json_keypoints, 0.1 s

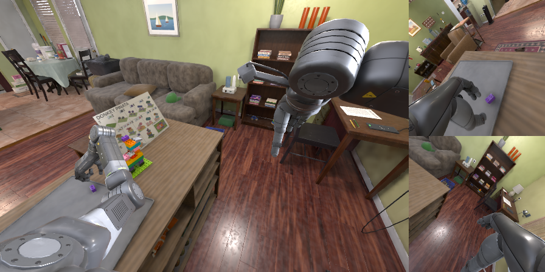R 436 7 426, 0 0 -100, 100 0 0, 96, tips 15 -12 123, 21 106 124, 4 106 125, -13 107 122, -28 104 102. L 271 696 103, 1 0 -100, 87 -49 1, 37, tips 15 -21 125, 23 -72 125, 7 -73 126, -10 -41 66, -21 -40 59. Base. Camera 72 40 662, 73 35 -59, 43 -90 0
{"right": {"points": [436.7, 7.3, 546.4, 378.4, 7.1, 426.6, 494.4, 7.0, 426.3], "thumb": [15.0, -12.1, 123.1], "index": [21.1, 105.6, 124.2], "middle": [4.0, 106.3, 125.3], "ring": [-12.5, 106.7, 121.6], "little": [-28.1, 104.4, 102.2]}, "left": {"points": [269.9, 696.4, 223.1, 295.5, 682.1, 103.3, 245.9, 709.8, 102.9], "thumb": [14.8, -20.9, 124.6], "index": [23.3, -72.4, 125.4], "middle": [6.9, -72.9, 125.5], "ring": [-9.8, -40.7, 65.7], "little": [-21.1, -39.5, 59.2]}, "base": [0.0, 0.0, 0.000]}

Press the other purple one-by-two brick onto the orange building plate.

{"right": {"points": [436.6, 7.1, 546.4, 378.3, 7.0, 426.6, 494.3, 6.8, 426.3], "thumb": [14.9, -12.0, 123.1]}, "left": {"points": [251.6, 712.7, 197.4, 278.3, 703.2, 77.5, 225.3, 723.1, 77.4], "thumb": [15.0, -20.9, 124.6], "ring": [-9.8, -40.7, 65.0], "little": [-21.7, -39.7, 58.7]}, "base": [-0.1, 0.0, 0.000]}
